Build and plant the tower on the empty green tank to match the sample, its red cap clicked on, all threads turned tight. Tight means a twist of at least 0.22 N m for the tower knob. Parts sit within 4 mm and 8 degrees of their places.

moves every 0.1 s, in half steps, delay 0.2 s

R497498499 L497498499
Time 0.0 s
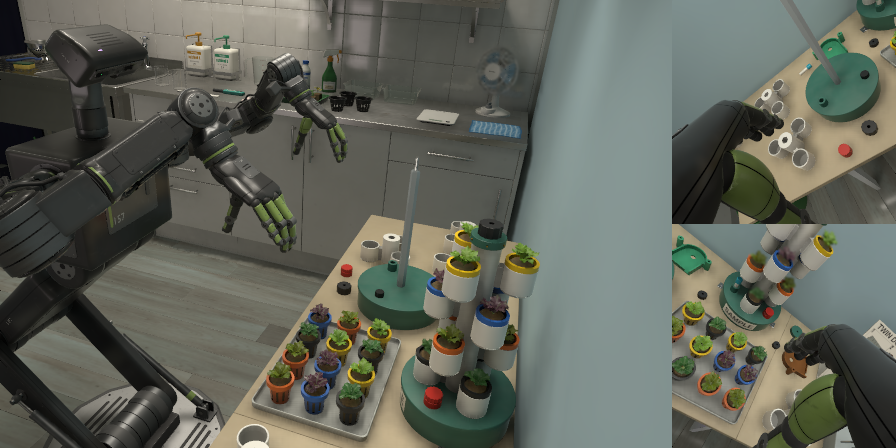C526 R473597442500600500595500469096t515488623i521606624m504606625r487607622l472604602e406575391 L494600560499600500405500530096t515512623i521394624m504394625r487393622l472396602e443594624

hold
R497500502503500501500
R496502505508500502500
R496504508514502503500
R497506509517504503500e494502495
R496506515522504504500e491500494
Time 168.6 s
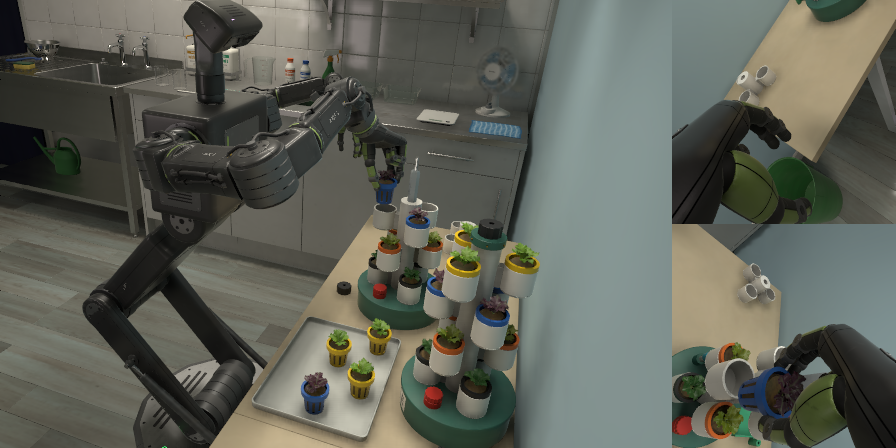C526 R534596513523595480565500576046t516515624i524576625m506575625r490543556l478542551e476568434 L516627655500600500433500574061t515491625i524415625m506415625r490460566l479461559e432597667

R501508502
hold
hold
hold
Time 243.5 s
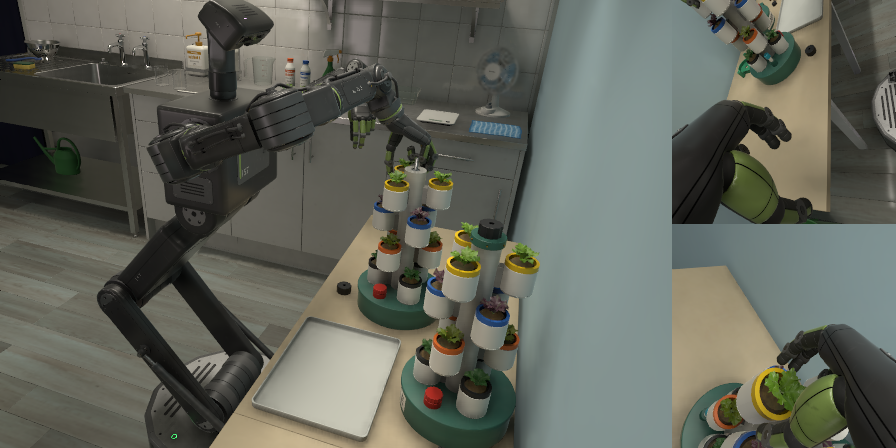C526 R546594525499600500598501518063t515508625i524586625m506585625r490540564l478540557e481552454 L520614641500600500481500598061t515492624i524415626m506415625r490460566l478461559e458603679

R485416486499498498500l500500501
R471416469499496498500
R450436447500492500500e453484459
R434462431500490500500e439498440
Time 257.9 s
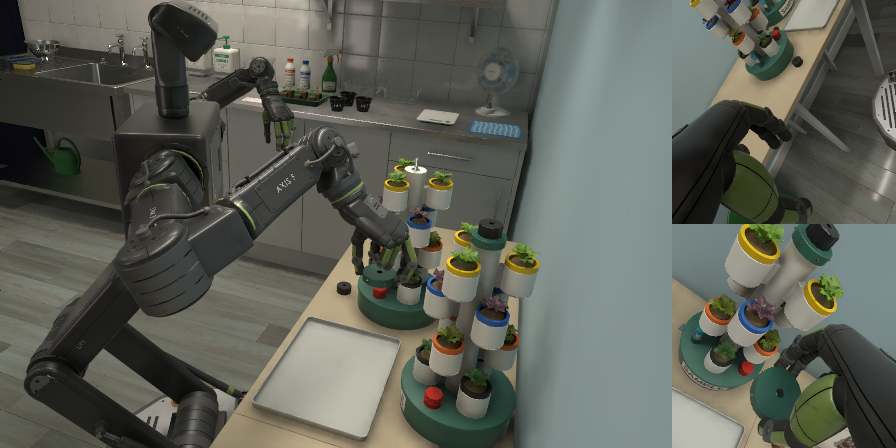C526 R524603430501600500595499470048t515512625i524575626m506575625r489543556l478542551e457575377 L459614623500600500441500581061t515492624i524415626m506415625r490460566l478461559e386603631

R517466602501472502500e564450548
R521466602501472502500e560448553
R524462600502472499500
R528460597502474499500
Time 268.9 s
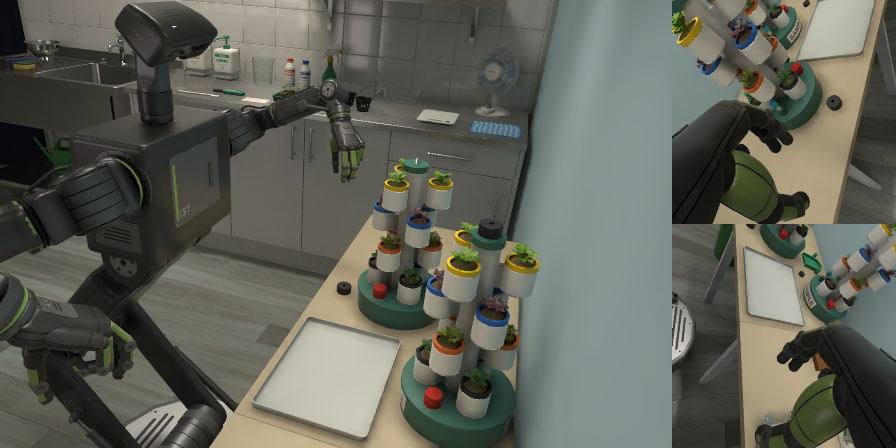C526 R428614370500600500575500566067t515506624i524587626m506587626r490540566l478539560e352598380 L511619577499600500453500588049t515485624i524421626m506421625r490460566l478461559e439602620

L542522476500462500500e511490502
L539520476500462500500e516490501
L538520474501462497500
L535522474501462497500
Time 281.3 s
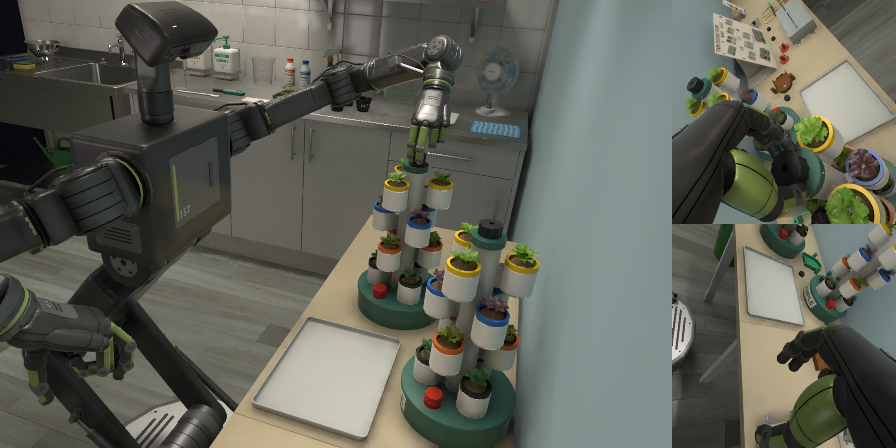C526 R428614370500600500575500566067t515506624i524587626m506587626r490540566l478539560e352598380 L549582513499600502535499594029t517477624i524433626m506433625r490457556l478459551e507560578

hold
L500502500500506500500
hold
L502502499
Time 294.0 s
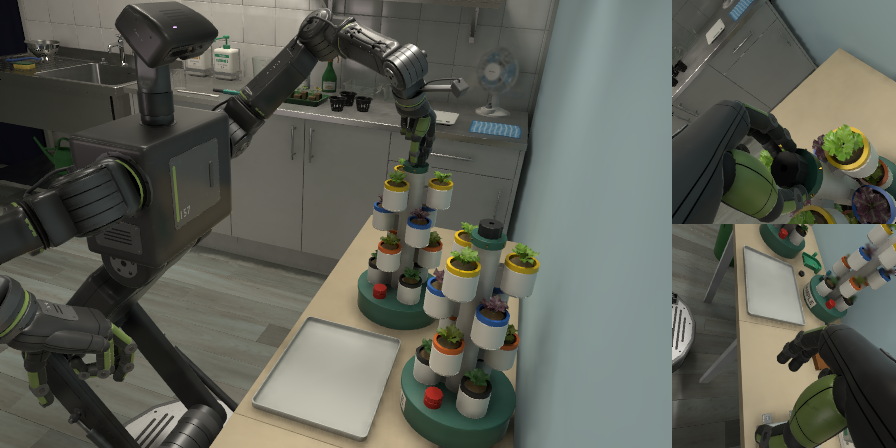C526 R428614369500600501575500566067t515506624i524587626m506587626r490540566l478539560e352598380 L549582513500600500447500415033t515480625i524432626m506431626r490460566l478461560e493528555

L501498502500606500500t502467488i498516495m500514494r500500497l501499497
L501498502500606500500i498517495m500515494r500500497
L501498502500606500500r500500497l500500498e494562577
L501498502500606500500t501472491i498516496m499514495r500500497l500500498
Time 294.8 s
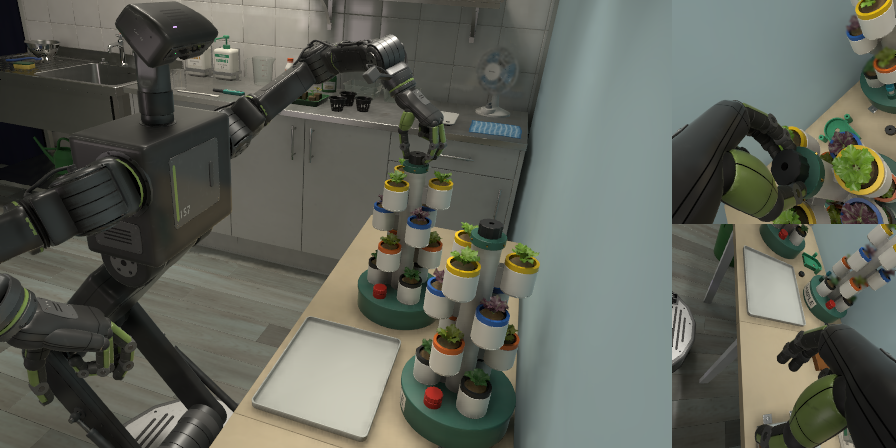C526 R428614370500600500576500566067t515506624i524587626m506587626r490540566l478539560e352598380 L549582513499600500417499556029t516476624i524432625m506431625r490460560l479460555e492550591

L500498500500608500500l500499498
L501498502500608500500t501470489i498516495m500515494r500499499l500499498
L501498502500608500500t501468489i498517495e548504428
L500498500500608500500r499499499
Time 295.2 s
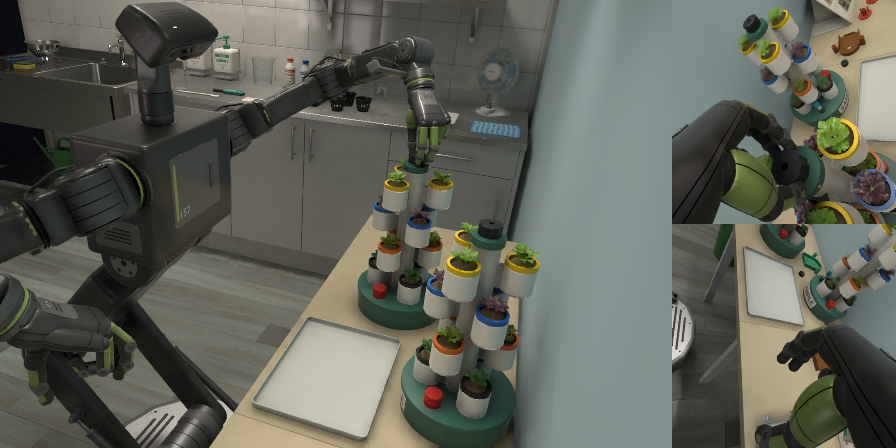C526 R428614370500600500575500566067t515506624i524587626m506587626r490540566l478539560e352598380 L549582513500600501480499598029t516476624i524432625m506431625r490459557l478459552e500559588

L500498500503606501500r499499499e542486399
L498498501503574501500
hold
L498498501503506501500
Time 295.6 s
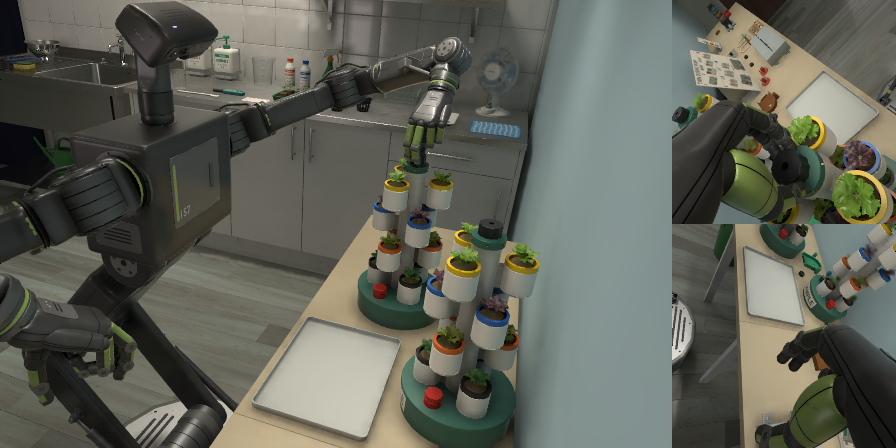C526 R428614370500600500575500566067t515506624i524587626m506587626r490540566l478539560e352598380 L549582513500600499556500583029t517476624i525432625m506431625r490458556l478458551e510560570

hold
Lt500473491i498514496m500513495r500499500
Lt500488497i499506498m500506498
L499498503500500500500t500501500i500499500m500499500r500501500
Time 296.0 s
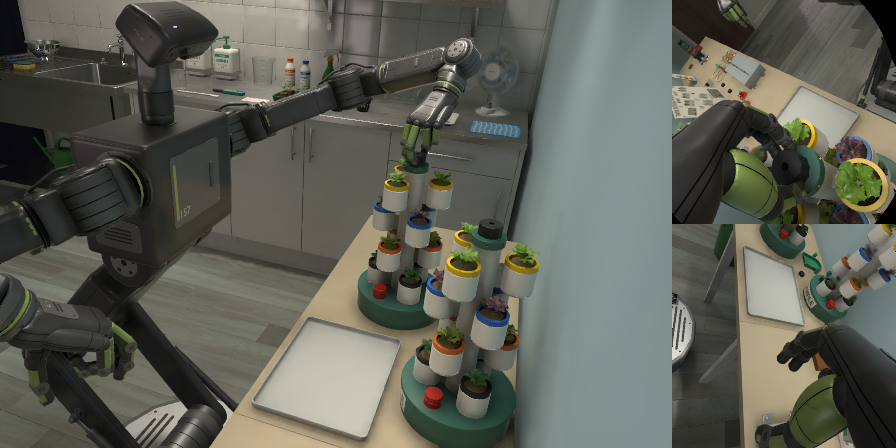C526 R428614370500600500575500566067t515506624i524587626m506587626r490540566l478539560e352598380 L549582513500600500566500575029t516476624i524432625m506431625r490458556l478458551e511559566

L499498503t500503500i500497500m500497500r500501500
Lt500504500i500495500m500495500
Lt499508500i499491500m500491500r500500503l500502503
Lt499506500i499493500m500494500r500501504l500501503
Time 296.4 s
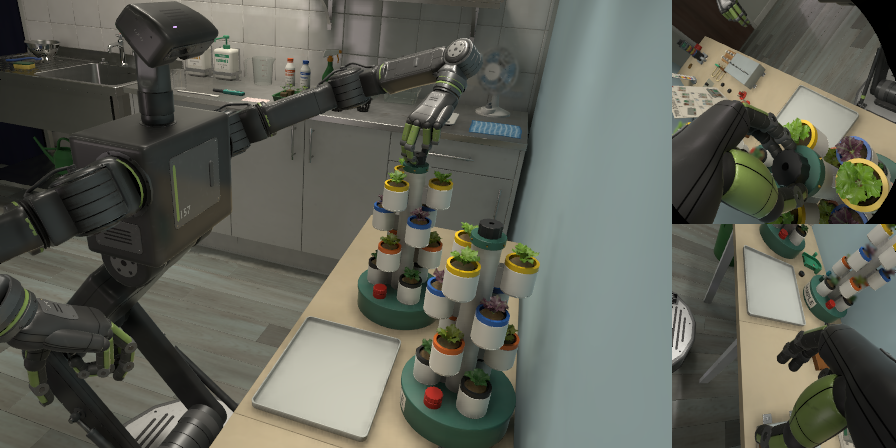C526 R428614369500600500575500566067t515506624i524587626m506587626r490540566l478539560e352598380 L549582513500600500566500575034t517479624i525430626m506429625r490458556l478458551e511559566

Lt499503500i499497500m500497500r500503505l501502506
Lt499500500r500501506l501500504
Lt499499500l500500503
L499498503500498500500r500499503l500500502
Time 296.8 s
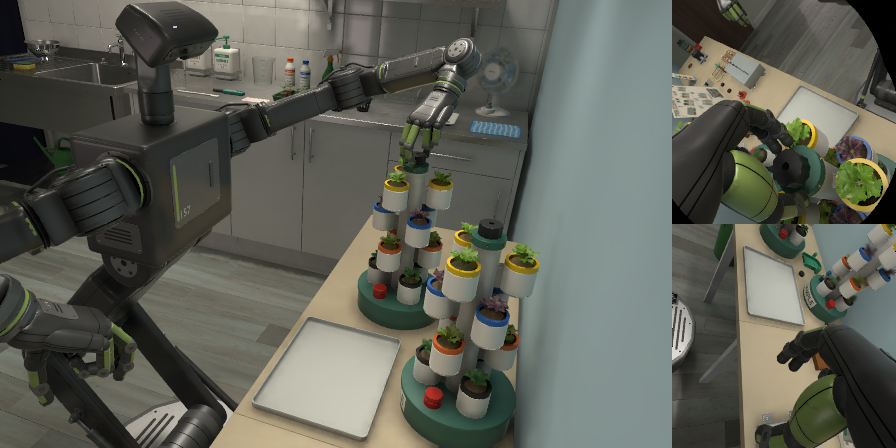C526 R428614369500600500575500566067t515506624i524587626m506587626r490540566l478539560e352598380 L549582513500600500566500575048t516485624i524422625m506422625r490460560l478460554e511559566

L499498503500466500500r500500502
L499500503502424499500e469500575
L498498504499402498500l500500501
L496498505499396498500
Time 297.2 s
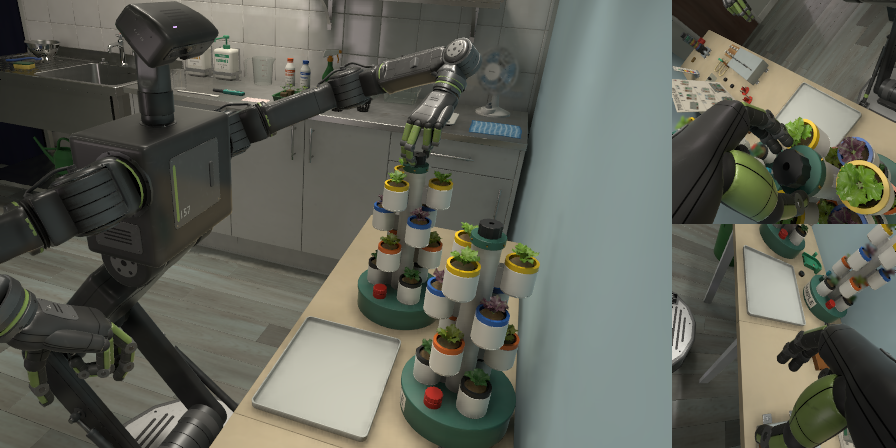C526 R428614369500600500575500566067t515506624i524587626m506587626r490540566l478539560e352598380 L549582512500600501558499581047t515484624i524423625m506422625r490460565l478460558e510559569

L498498504499396498500l501501501e449492574
L500498500499396498500
L500498500497396499500
L500498500497398499500e467474523
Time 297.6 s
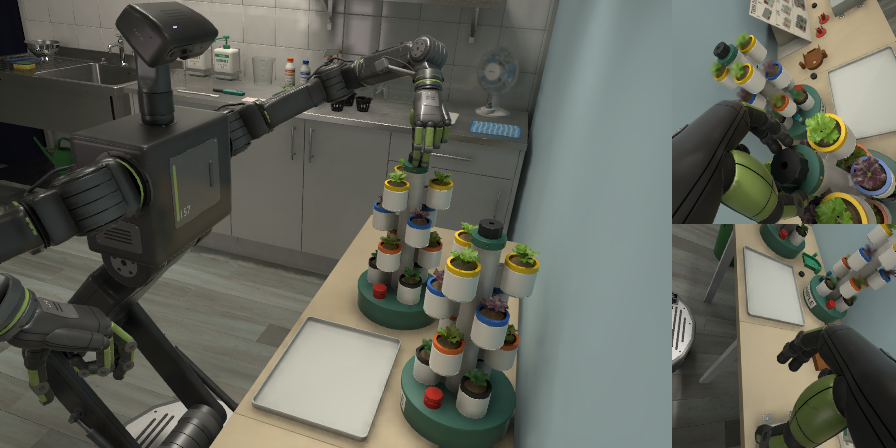C526 R428614370500600500575500566067t515506624i524587626m506587626r490540566l478539560e352598380 L549582513500600502487498599046t515484624i524423625m506422625r490460566l478460559e501558586

L498498501499396498500
L500498500499396498500
L501498502499396498500e496444462
L503498501500396500500
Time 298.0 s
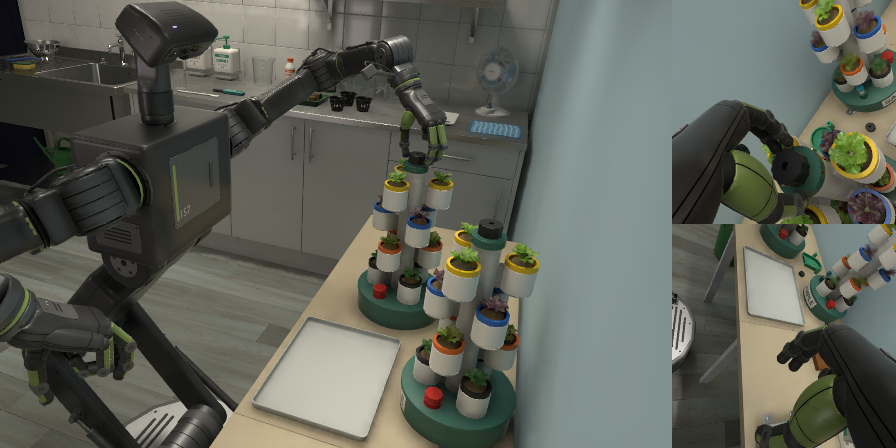C526 R428614370500600500575500566067t515506624i524587626m506587626r490540566l478539560e352598380 L549582513499600501422499562046t515484624i524423625m506422625r490460566l479461559e494553591

L503498501500396500500e506438428
L501500502500396500500
L501498502500396500500
L500500500500396500500e515464405
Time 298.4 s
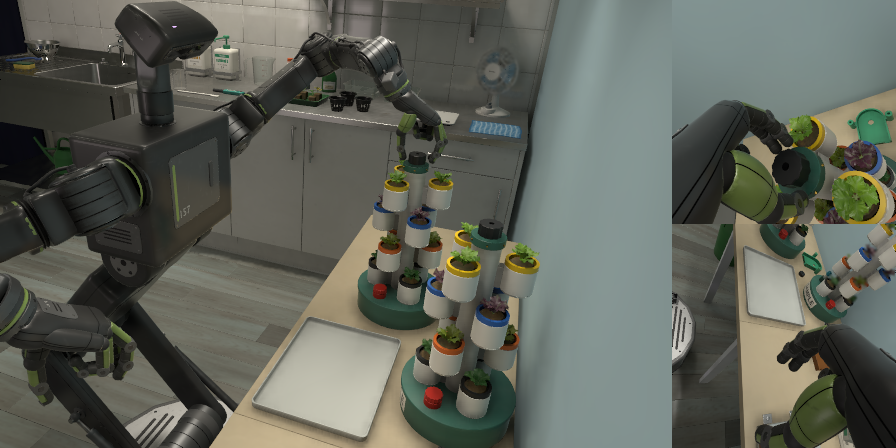C526 R428614370500600500575500566067t515506624i524587626m506587626r490540566l478539560e352598380 L549582513499600500401499489046t515484624i524423625m506422625r490460566l479461559e494540580

L500500500500396500500
L501500502500400500500
L499500503500432500500e511496442
L499500503
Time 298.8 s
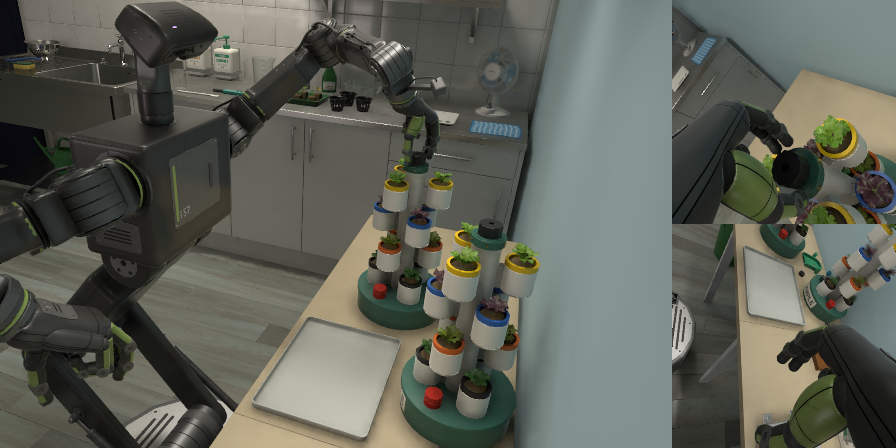C526 R428614369500600500575500566067t515506624i524587626m506587626r490540566l478539560e352598380 L549582513500600500437500422046t515484624i524423625m506422625r490460566l479461559e497533561

L498498504500496500500
hold
Lt500496500i500504500m500504500
Lt500495500i500505500m500505500
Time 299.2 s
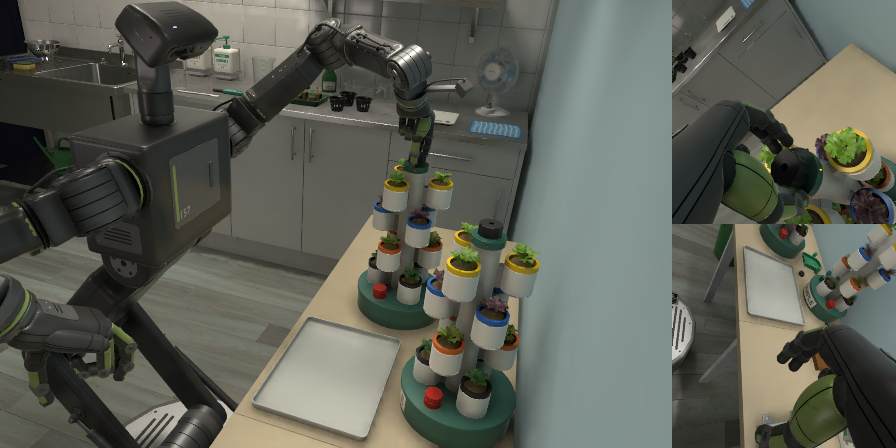C526 R428614369500600500575500566067t515506624i524587626m506587626r490540566l478539560e352598380 L549582513500600500463500407046t515484624i524423625m506422625r490460566l479461559e498532553

L500500500497500499500t500495500i500505500m500505500
L499500503t500496500i500505500m500505500
L501498504500502500500t500496500i500505500m500505500
L501498504500536500500t500496500i500505500m500505500
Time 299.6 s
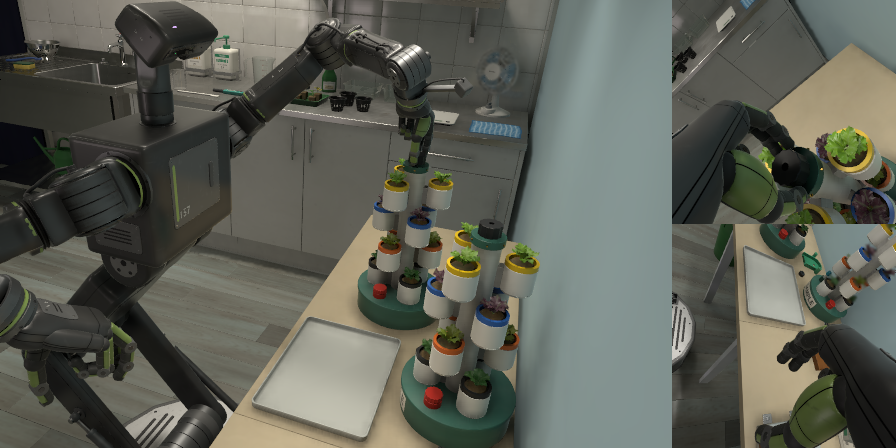C526 R428614369500600500575500566067t515506624i524587626m506587626r490540566l478539560e352598380 L549582512500600500463500407038t515480624i523427625m506427625r490460566l479461559e498532553

L499500503500576500500t500501500i500501500m500505500
L498500504500598500500t500490498i499505499m500504499e483510585
L499500503500602500500t501477494i499511497m500509496r500500497l500500498
L498498501500602500500t503466488i498517495m499513494
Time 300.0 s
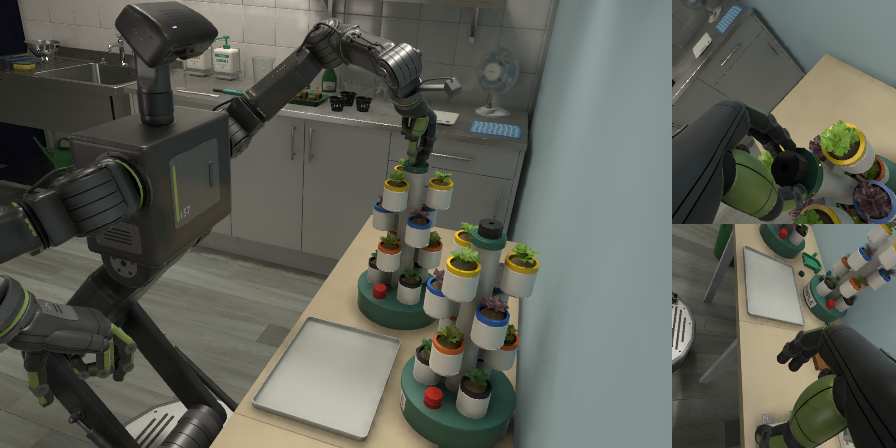C526 R428614369500600500575500566067t515506624i524587626m506587626r490540566l478539560e352598380 L549582513500600499439499421033t515479625i524430626m506431626r490460566l479461559e497533560

L500498500501602502500m499514494r500500497l501500497e485546588
L500498500499604503500t502468488i498518494m500516494r500500497
L500498500498604501500r500500497l501499497
L498498501500604500500r500500497e494554552
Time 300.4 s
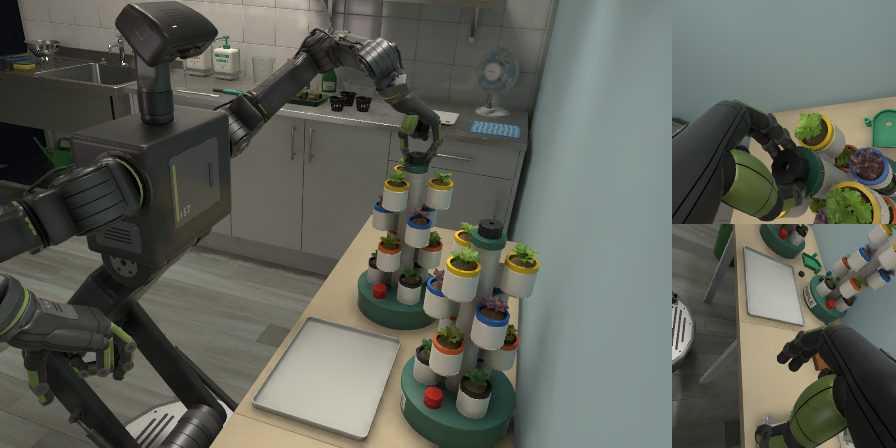C526 R428614370500600500576500566067t515506624i524587626m506587626r490540566l478539560e352598380 L549582513499600500401499485029t516476624i524431626m505432625r490460563l479461557e494540580

L498498501500602500500
L498498501500602500500r500499497l500500498
L498498501501604502500
L498498501501604502500e530520477
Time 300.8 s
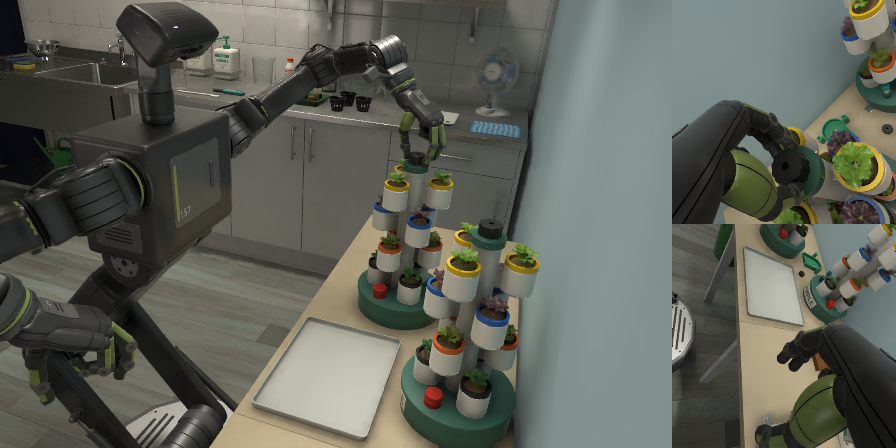C526 R428614370500600500575500566067t515506624i524587626m506587626r490540566l478539560e352598380 L549582513499600500419499559029t515476624i525432625m507432625r490460560l479460554e493552591

L497498499500604500500r500499498l500499498
L497498499500604500500
L498498501500604500500e548504428
L498498501500606500500r499498499l500499499
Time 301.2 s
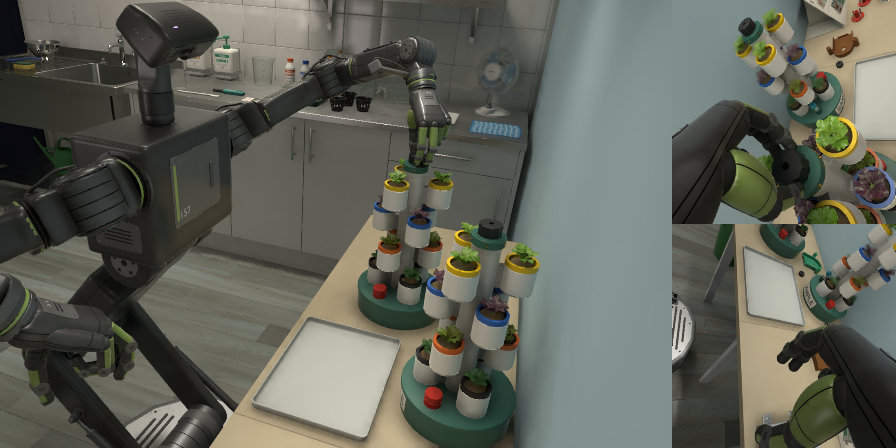C526 R428614370500600500575500566067t515506624i524587626m506587626r490540566l478539560e352598380 L549582513500600501483499599029t515476624i525432625m507432625r490459557l479460552e500558587

L497498502500602500500
L497498502500568500500
L497498502502528499500
hold
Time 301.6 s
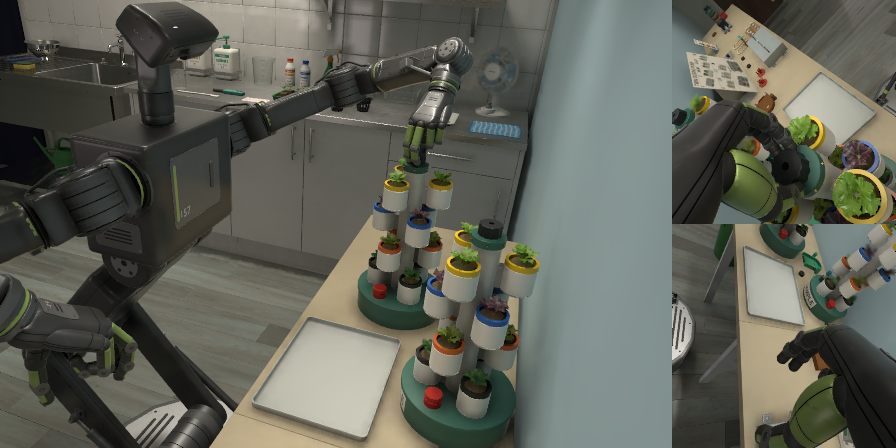C526 R428614369500600500575500566067t515506624i524587626m506587626r490540566l478539560e352598380 L549582513500600500557500582029t515476624i525432625m507432625r490457556l478458551e510559570

hold
Lt504472491i497514496m499513495
Lt501488497i499506498m500506498
Lt500501500i500499500m500499500
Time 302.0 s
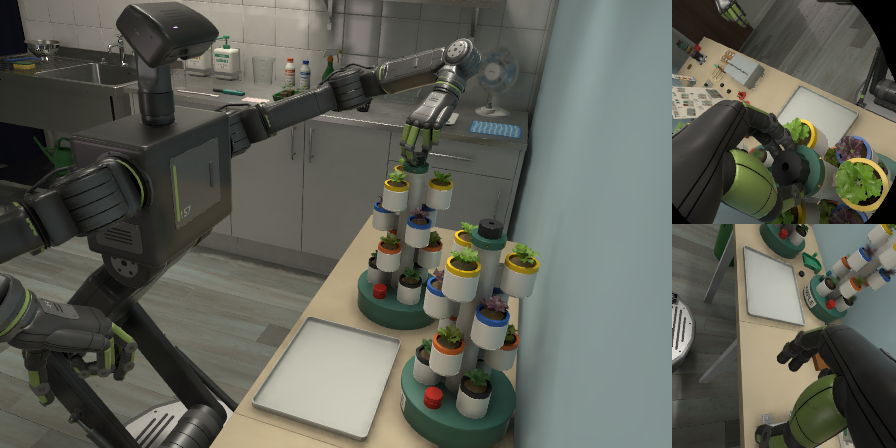C526 R428614370500600500575500566067t515506624i524587626m506587626r490540566l478539560e352598380 L549582513500600500567500574029t515476624i525432625m507432625r490457556l478458550e511559566

Lt500503500i500497500m500497500
Lt500504500i500495500m500495500
L499498503t500507500i500491500m500491500r500501504l500501503
Li499494500m500493500
Lt501503500r500502507l501502506
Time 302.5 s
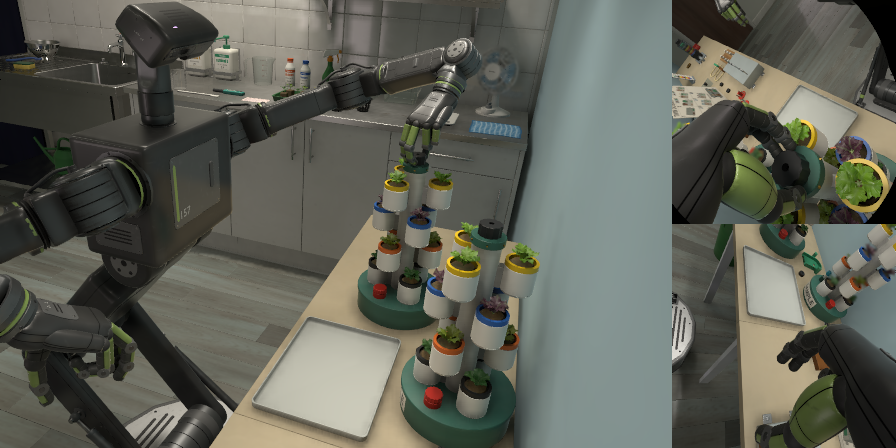C526 R428614369500600500575500566067t515506624i524587626m506587626r490540566l478539560e352598380 L549582513500600500567499575036t514480624i525429625m507429625r490457556l478458550e511559566

Lt501500500l500501503
Lr500499503
L499498503500496500500t500499500r500500502l500500502
L499498503500464500500r500500502e486496536
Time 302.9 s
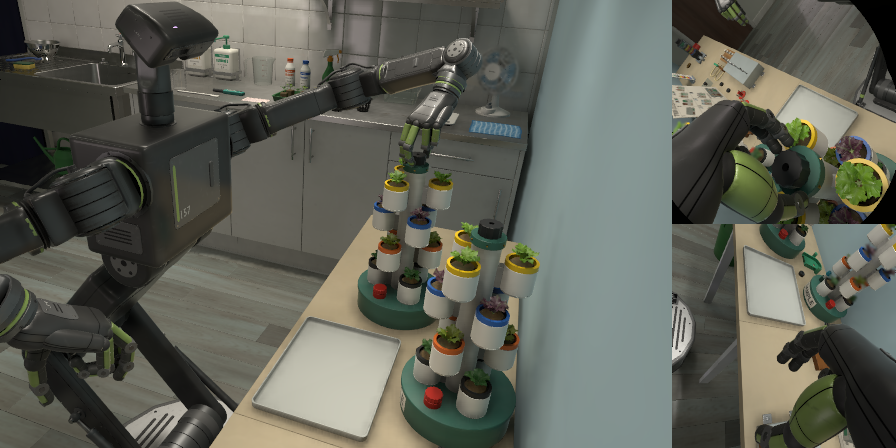C526 R428614369500600500575500566067t515506624i524587626m506587626r490540566l478539560e352598380 L549582513500600501567499575047t515485624i524423625m507422625r490459562l478460556e511559566

L499498503500424500500r500501503
L499498506500402500500r500500501l501500502e456496588
L497498507499398498500r500501501
L498498504497396499500
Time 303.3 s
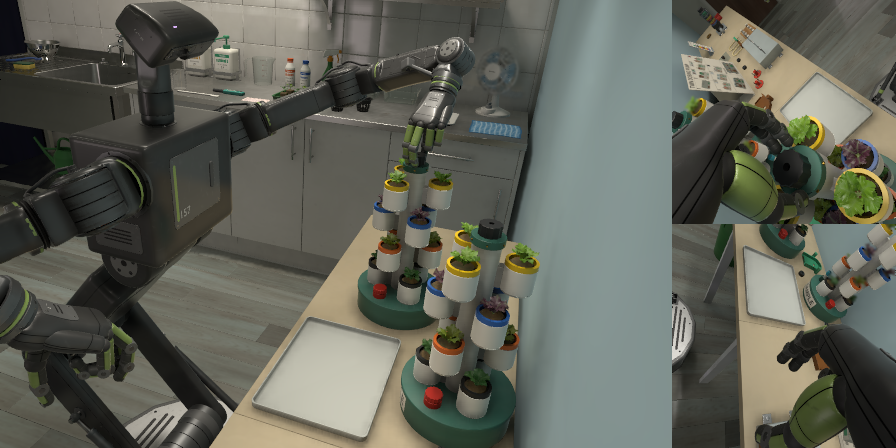C526 R428614369500600500575500566067t515506624i524587626m506587626r490540566l478539560e352598380 L549582512500600502543499590046t515484624i524423625m507422625r490459565l478460558e508559574

L498498501497396499500e452486557
L500498500499396498500
L500498500499396498500
L500498500499398498500
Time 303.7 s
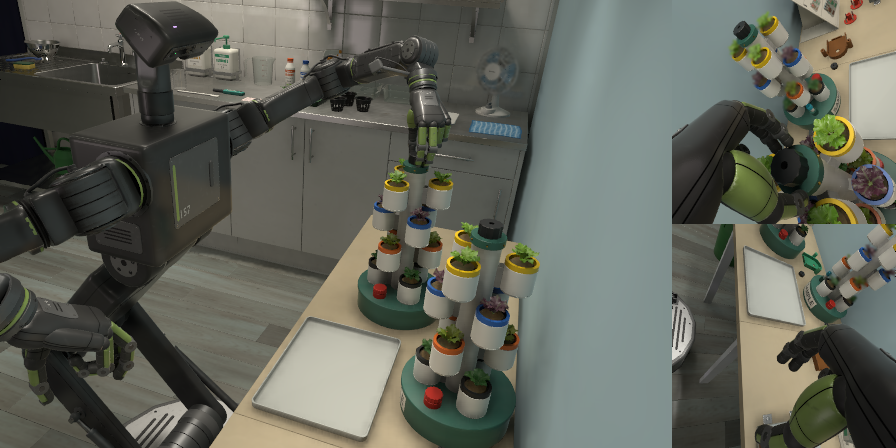C526 R428614370500600500575500566067t515506624i524587626m506587626r490540566l478539560e352598380 L549582513499600501468499595046t515484624i524423625m507422625r490460566l479460559e498557589

L500498500499398498500e486452483
L501498502500396500500
L501498502500396500500e501438444
L500500500499396498500
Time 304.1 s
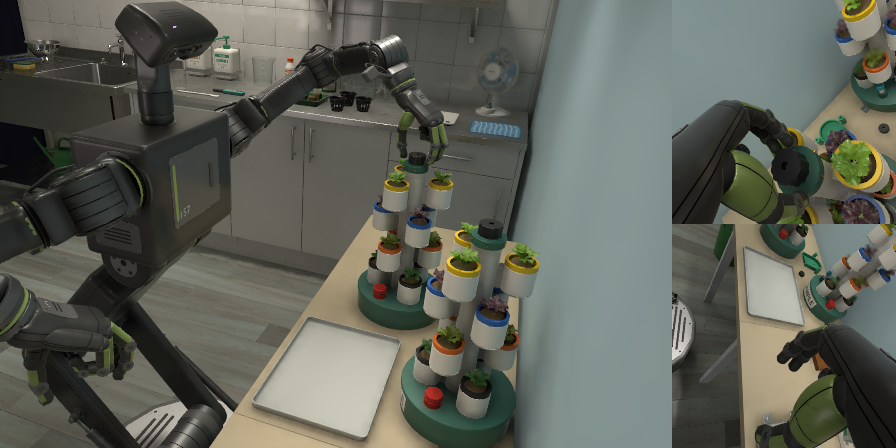C526 R428614370500600500575500566067t515506624i524587626m506587626r490540566l478539560e352598380 L549582513499600500411499546046t515484624i524423625m507422625r490460566l479460559e493550590

L500500500499396498500e510444416
L501498502500396500500
L501498502500396500500e516462402
L501500502498396501500
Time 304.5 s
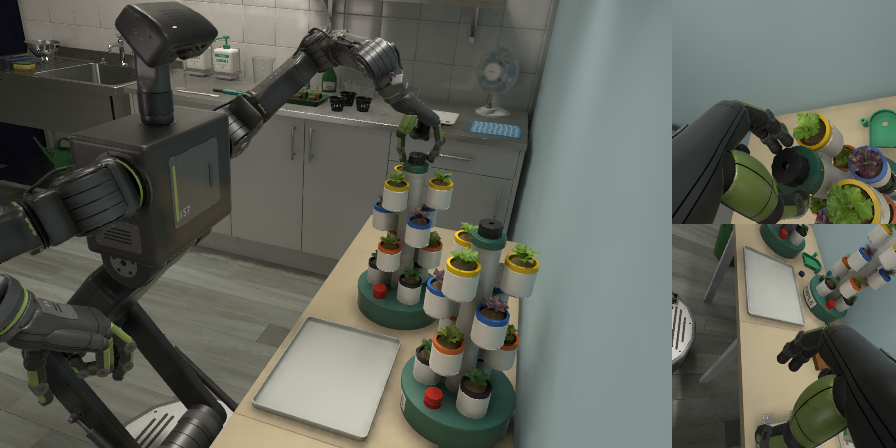C526 R428614370500600500575500566067t515506624i524587626m506587626r490540566l478539560e352598380 L549582513500600500404500471046t515484624i524423625m507422625r490460566l479460559e494537576

L501500502498400501500
L501502502500432500500
hold
L499498503500496500500
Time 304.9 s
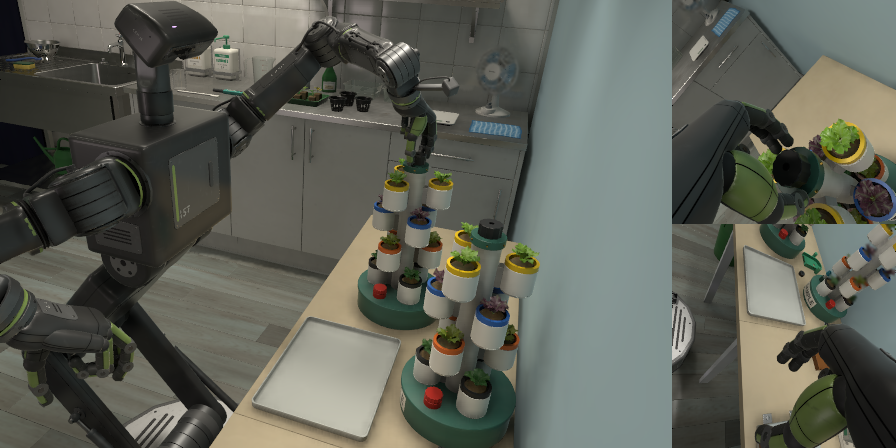C526 R428614369500600500575500566067t515506624i524587626m506587626r490540566l478539560e352598380 L549582513500600499452499412046t515484624i524423625m507422625r490460566l479460559e498532556

L498498504
Lt500496500i500503500m500504500
Lt500495500i500505500m500505500
L498498501t500495500m500505500
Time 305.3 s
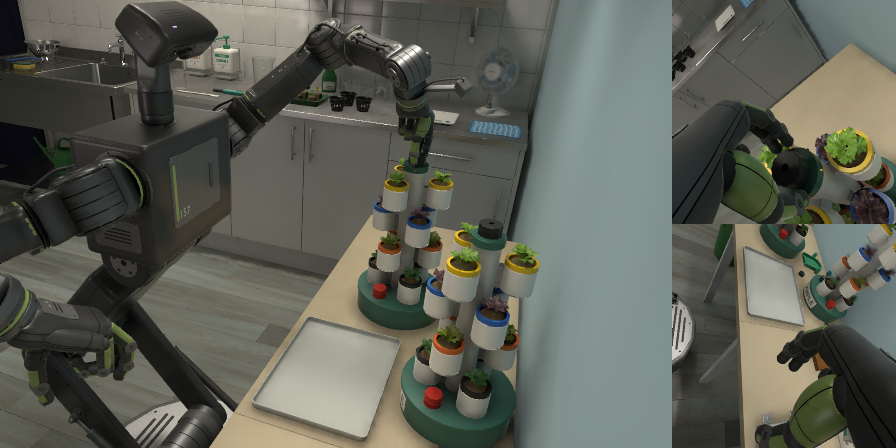C526 R428614370500600500575500566067t515506624i524587626m506587626r490540566l478539560e352598380 L549582513500600500463500407046t515484624i524423625m507422625r490460566l479460559e499532553

L498498501t500496500i500504500m500505500e495494493
L499498503500502500500t500496500i500504500m500505500
L499498503500534500500t500496500i500504500m500505500
L499500503500576500500t499500500i500499500m500501500
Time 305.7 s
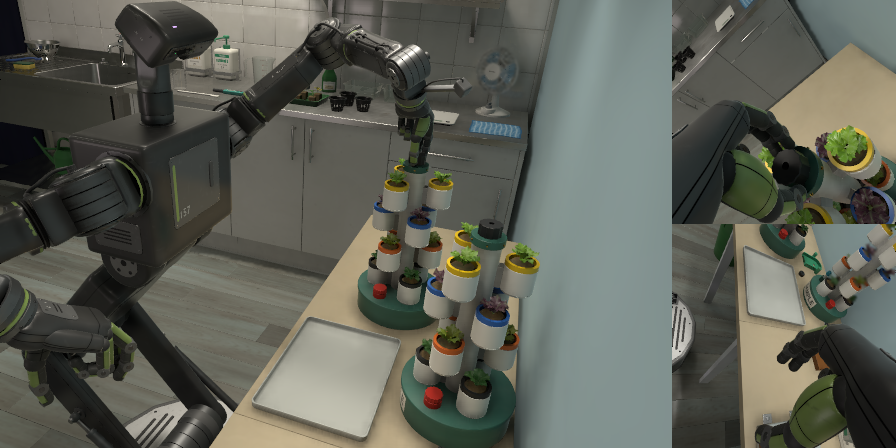C526 R428614369500600500575500566067t515506624i524587626m506587626r490540566l478539560e352598380 L549582513500600500463500407036t515479624i524428625m507428625r490460566l479460559e498532553

L499500503500598500500t500490498i499504499m499505498r500500499l500500499e483510585
L499498503501602502500t501478494i498510498m499510496r500500497l500500498
L499498503501602502500t502471491i498514497m499513495l501500497
L501498502498604501500t502471490i498515496m500514495r500500497e484546591
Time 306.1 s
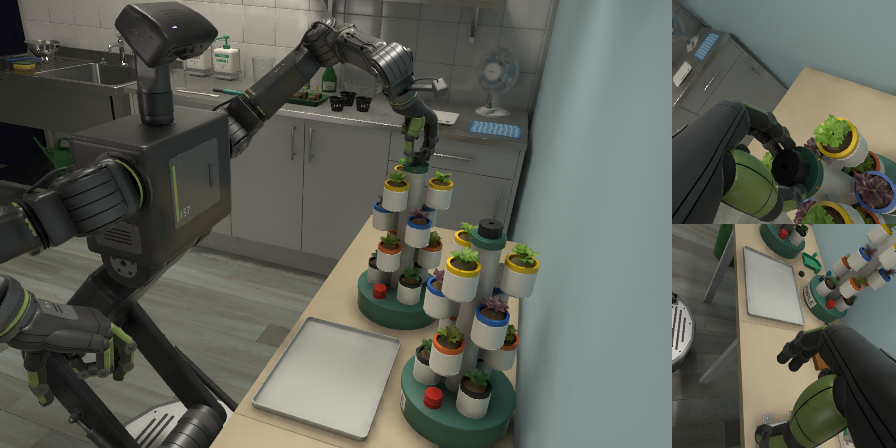C526 R428614369500600500575500566067t515506624i524587626m506587626r490540566l478539560e352598380 L549582513500600500425500434033t515478624i524429625m506430625r490460566l479460559e496533565

L501498502498604501500t502471489i498516495r500500497l501499498
L498498501500602500500t502470489r500500497l500500498
L498498501500602500500r500500497l500500498
L500498500500604500500e503550537
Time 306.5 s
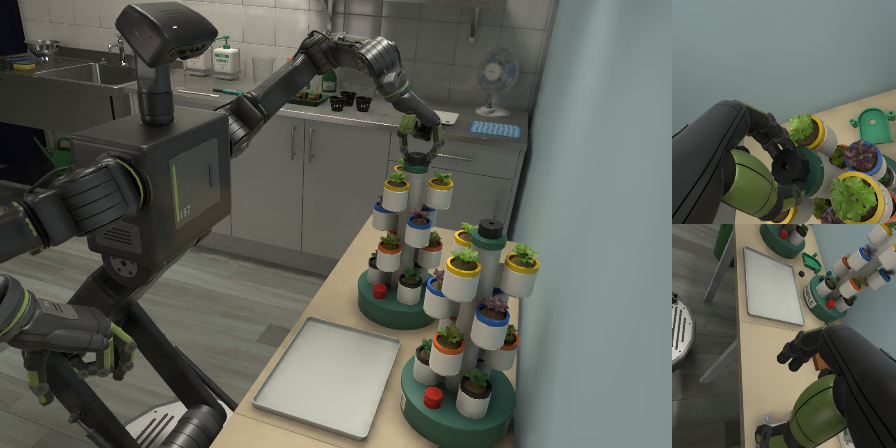C526 R428614370500600500575500566067t515506624i524587626m506587626r490540566l478539560e352598380 L549582513499600500400499505029t516475624i523430625m506431625r490460562l479460556e493542584

L499498498500602500500t502471490r500499497l500499498
L497498499500600500500
L497498499501600502500t501474491i499514496m500512495r500499498l500499498
L497498499501602502500t502472490i499516496m500514495r500499498l500499498e537514462
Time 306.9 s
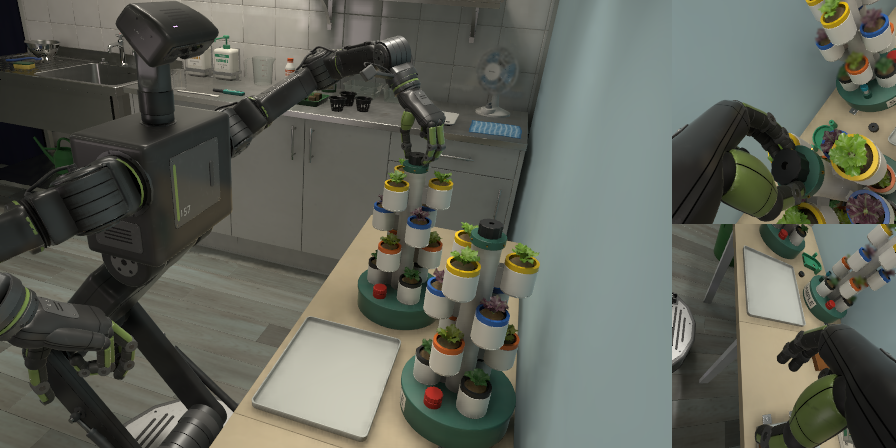C526 R428614370500600500575500566067t515506624i524587626m506587626r490540566l478539560e352598380 L549582513500600501432500573029t515475624i523430625m506431625r490460559l479460554e494554592

L497498499500604500500t502471490
L497498499500606500500r500499499
L497498499500606500500r499498499e548498414
L497498499500602500500
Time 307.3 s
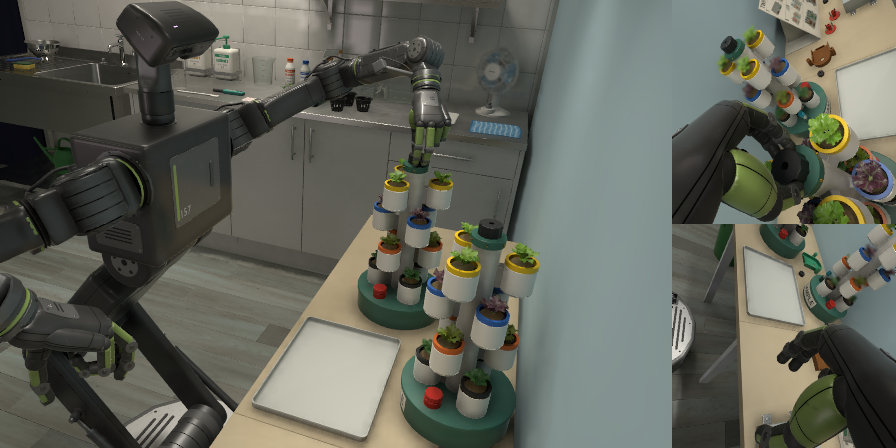C526 R428614370500600500575500566067t515506624i524587626m506587626r490540566l478539560e352598380 L549582513500600501500499600029t515475624i524430625m506431625r490459557l478458551e502558585

L496498501500572500500
L496498501500532500500
hold
hold
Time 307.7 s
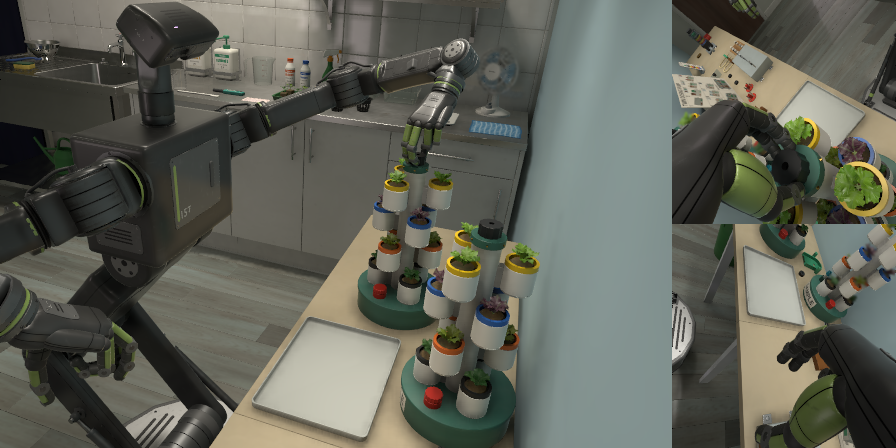C526 R428614369500600500575500566067t515506624i524587626m506587626r490540566l478539560e352598380 L549582513500600499564501577029t515476624i524431625m506432625r490457556l478458551e510559568

R525508526498512504500t500502500m500498500 Lt502473491i498513496m500512495
R554518550496526505500t500503500 Lt501487497i499506499m500505498
R568522565496532508500t500508500i499498500m500496499r500501499l501501498 Lt500501500i500499500m500499500
R573522569498534508500t500502500i499500500m500499500r500500501l501500500 L497496502502492499500t500502500i500497500m500497500
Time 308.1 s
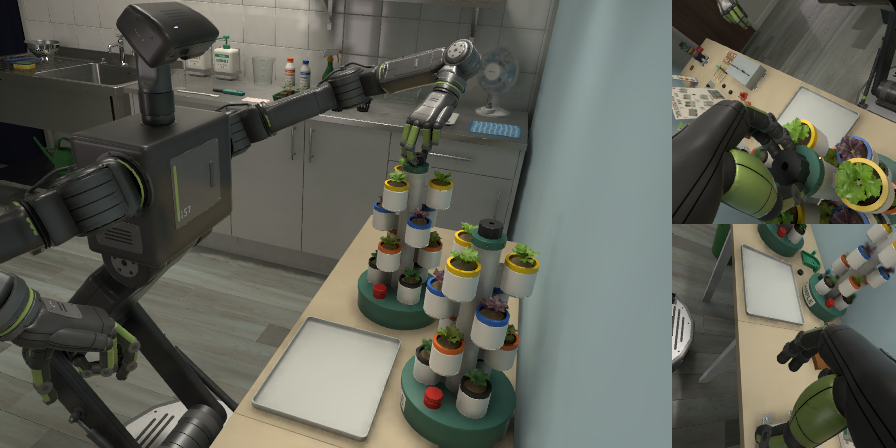C526 R430615371499600500578501563066t515506624i524587626m506587626r490540566l478539560e353598380 L549582513500600499567501575029t515476624i524431625m506432625r490457556l478458551e511559567

R576526572500536507500t500507500i500497500m500496500r500500499l500500499 L498498501502456499500t500503500i500495500m500495500
R578528575503536508500t500498500m500500501r500500501l500500501e557476459 L498498501502418499500t500507500i500492500m500492500r500501502l500501501e464494578
R576528579506534505500 L496498505502400499500i500495500r500502506l500501503
R576528579511534502500m500502500 L497498507500394500500t501504500r500500505l500501503
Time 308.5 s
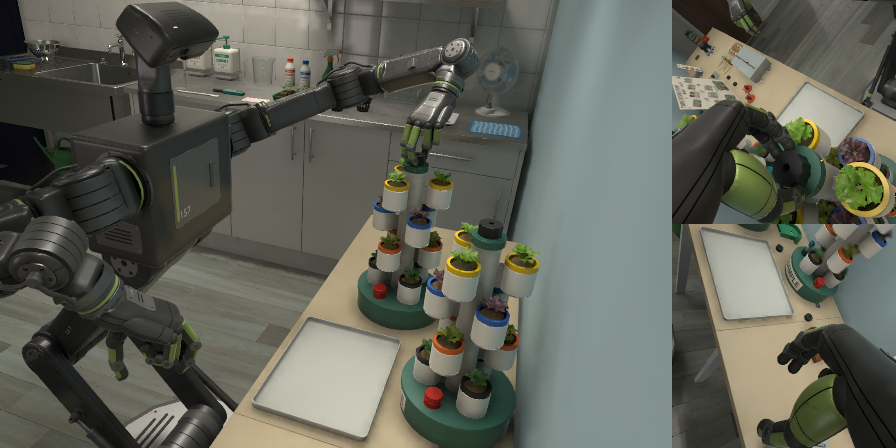C526 R446621385491600499591509541059t515512624i523586626m506584625r490540566l479539559e358592375 L549582512500600500556500583036t514480624i524428625m506429625r490457556l478458551e510559570

R573530579517532500500 L499500503499394498500t501500500r500501503l501502506
R570532578519530499500 L498498501499396498500r500500502l501501503e453482552
R569532576522528497500 L498498501499400498500r500500502l500500503
R565532577524526493500 L498498501499402498500t500499500r500499503l500500502
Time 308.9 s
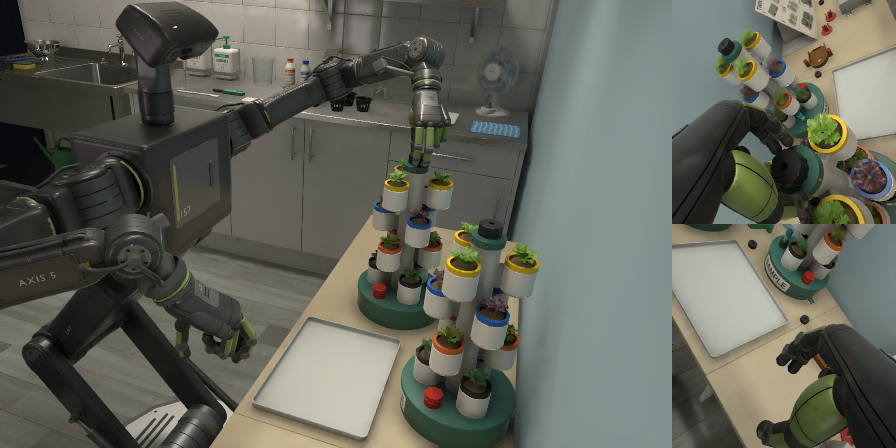C526 R463627402487599509598511518060t515510624i524584626m506584626r490540566l479539560e375586365 L549582513500600501483499599047t515485624i524423625m506423625r490458561l478460555e500558587

R562534576528526491500 L498498501499400498500r500500502e479460497
R562534576528524488500 L497496499499396498500r500500502
R559534579529524485500 L497496499499396498500r500501501l501500501
R557534580529524485500e590520501 L500498500500396500500r500501501e501440441
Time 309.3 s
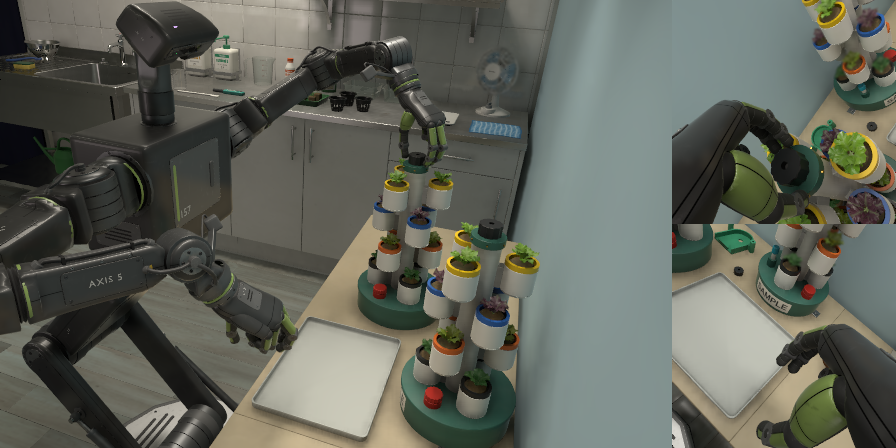C526 R478635418494596527600507499060t515510624i524584626m506585626r490540566l479539560e394584360 L549583513500600501420499561046t515484624i524423625m506423625r490458564l478461558e493551591

R556530583526524485500 L500498500500396500500r500501501
R556528585524526486500 L500496500499396498500
R555524588521530485500 L498498501499396498500e512452407
R555520591520532486500 L498500501500396500500
